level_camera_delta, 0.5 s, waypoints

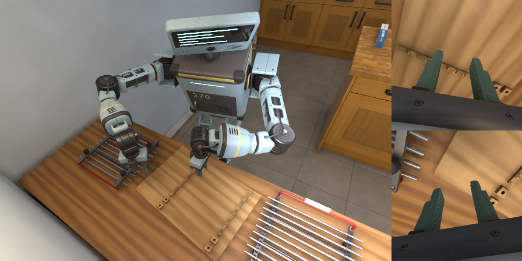R -315 809 564, 0 100 0, 100 0 9, 38. L -32 810 551, 0 100 1, -47 1 -88, 38. Base. Camera 1754, -5 71 70, 100 8 0

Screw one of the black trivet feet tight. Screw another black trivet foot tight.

R500499501 L500500501500500500500 B462445334
